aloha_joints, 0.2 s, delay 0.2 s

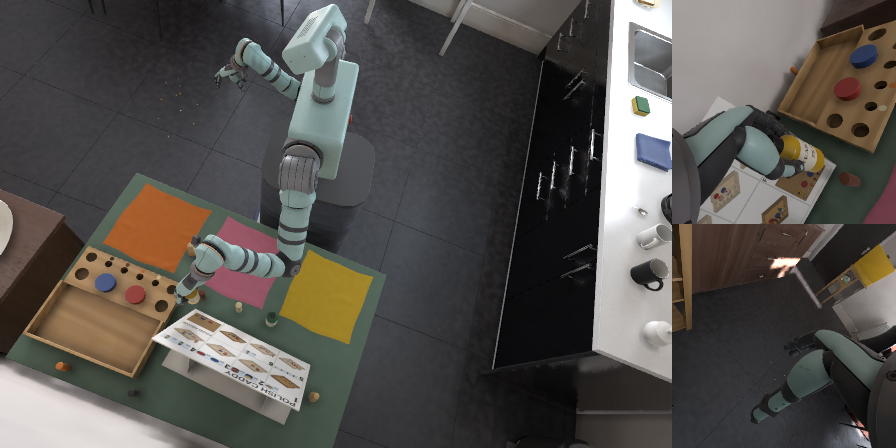R joints 10 13 2 131 65 -138 62, 379 -252 921, -16 0 -99, 99 0 -16, 81, tips 13 -10 103, 18 89 104, 3 90 105. L joints -6 31 49 128 69 -135 77, 256 576 987, -1 0 -100, -53 -85 0, 31, tips 12 -16 104, 17 -59 105, 3 -59 105. Torso joints 298. Base. Camera 4 854 2214, -9 -44 -89, -97 -17 19
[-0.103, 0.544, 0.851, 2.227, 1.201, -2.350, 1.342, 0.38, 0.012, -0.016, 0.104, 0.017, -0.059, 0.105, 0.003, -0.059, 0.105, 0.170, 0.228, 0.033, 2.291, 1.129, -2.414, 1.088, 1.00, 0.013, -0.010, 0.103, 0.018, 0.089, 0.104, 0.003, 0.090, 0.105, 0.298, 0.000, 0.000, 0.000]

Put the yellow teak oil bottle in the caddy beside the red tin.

[0.022, 0.625, 0.690, 1.961, 0.999, -2.056, 1.150, 0.19, 0.013, -0.038, 0.099, 0.017, -0.044, 0.101, 0.004, -0.051, 0.103, 0.169, 0.228, 0.033, 2.291, 1.130, -2.414, 1.088, 1.00, 0.013, -0.010, 0.103, 0.018, 0.089, 0.104, 0.003, 0.090, 0.105, 0.298, 0.000, 0.000, 0.000]
